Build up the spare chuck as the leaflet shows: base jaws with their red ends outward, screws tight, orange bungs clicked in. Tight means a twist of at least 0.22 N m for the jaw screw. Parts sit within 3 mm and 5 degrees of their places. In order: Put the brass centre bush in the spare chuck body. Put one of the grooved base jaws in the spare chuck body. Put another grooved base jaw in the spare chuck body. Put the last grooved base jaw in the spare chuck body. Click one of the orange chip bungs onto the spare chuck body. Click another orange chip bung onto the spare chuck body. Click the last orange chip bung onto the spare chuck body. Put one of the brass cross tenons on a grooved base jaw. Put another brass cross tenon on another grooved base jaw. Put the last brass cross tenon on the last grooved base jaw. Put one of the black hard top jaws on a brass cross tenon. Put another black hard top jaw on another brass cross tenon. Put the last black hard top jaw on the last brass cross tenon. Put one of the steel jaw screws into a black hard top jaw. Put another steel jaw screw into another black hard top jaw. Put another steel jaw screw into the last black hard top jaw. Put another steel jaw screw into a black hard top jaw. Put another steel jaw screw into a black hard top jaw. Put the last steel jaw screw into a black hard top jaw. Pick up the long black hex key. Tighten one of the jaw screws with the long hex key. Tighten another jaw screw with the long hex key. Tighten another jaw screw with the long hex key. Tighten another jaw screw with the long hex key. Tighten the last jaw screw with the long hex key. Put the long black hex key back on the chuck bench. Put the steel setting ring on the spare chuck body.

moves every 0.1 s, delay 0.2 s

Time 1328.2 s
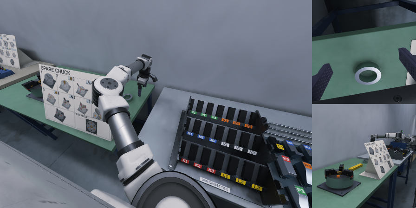C545 R472624404479598505475500403110e461558313

R441522520502499507500
R453517516502499505500
R468512511502500503500
R483505506
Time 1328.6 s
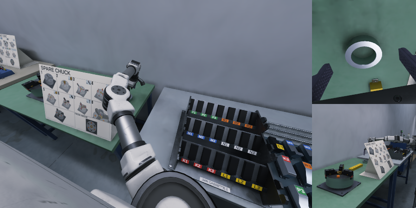C545 R447634413470595507476499403110e465569318

hold
R499499501500500501500
hold
R501500500
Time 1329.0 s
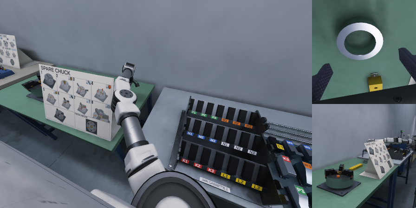C545 R438637415468594508476500403110e468575321

hold
hold
R498507501501500502500
R497514503501500505500
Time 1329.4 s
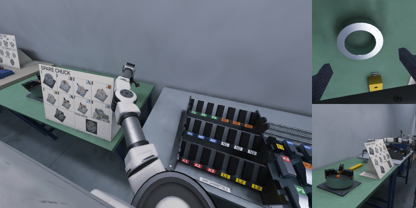C545 R438637415467594508476500403110e469575321

R496521503501500506500
R497523504502500505500
R497523502501500503500
R499518501
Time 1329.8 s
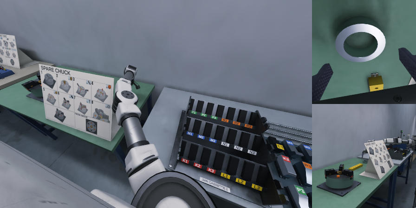C545 R437642416462592509476500403110e469577321

R500513500500500501500
R500509500
hold
hold
